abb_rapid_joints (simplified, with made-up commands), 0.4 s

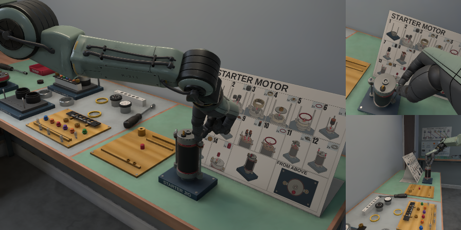R joints 6 48 37 41 -80 -55, 746 85 165, -26 22 -94, 64 77 0, 0, tips 20 47 148, 22 66 149, 8 53 83, -13 49 73. Torso joints 829. Base. Camera 764 -689 580, -10 90 -42, 99 11 -1
MoveAbsJ [6.1,48.0,37.2,41.4,-80.0,-55.3], v10, fine, tool0;
g_MoveTo 0.0;
Set_thumb [19.6,47.1,148.0];
Set_index [22.4,65.9,149.2];
Set_middle [7.7,53.0,82.7];
Set_ring [-13.4,49.5,73.3];
Set_torso [828.9];
Set_base [0.0,0.0,0.0];

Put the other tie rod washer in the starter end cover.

MoveAbsJ [5.6,46.3,41.8,39.8,-81.2,-53.6], v50, fine, tool0;
Set_thumb [19.4,47.1,147.8];
Set_index [22.5,65.4,149.0];
Set_middle [7.6,53.0,82.6];
Set_ring [-13.3,49.5,73.2];
Set_base [0.1,0.0,0.0];
